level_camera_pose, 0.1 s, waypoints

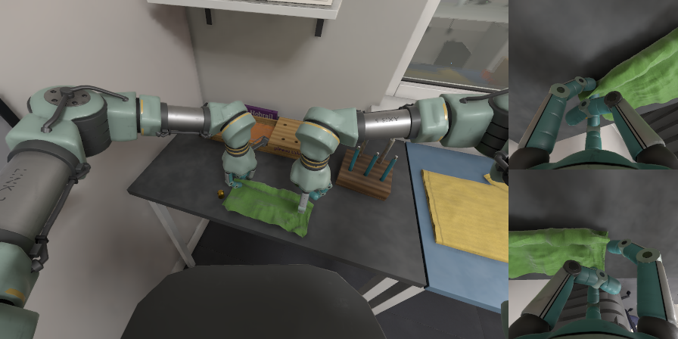R 136 502 358, 4 100 6, 65 2 -76, 45, tips 0 28 103, 27 16 146, -28 16 146. L -37 532 437, 3 99 10, 93 1 -36, 14, tips 0 -28 102, 6 -1 145, -9 -5 147. Base. Head -1 47. Camera 564, 0 74 68, 100 0 0
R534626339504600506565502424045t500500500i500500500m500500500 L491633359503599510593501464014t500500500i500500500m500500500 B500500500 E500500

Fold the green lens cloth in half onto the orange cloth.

R533625335503600502522502402045t500500499 L491633359503599510593501464000i498498500m506502498 E500498
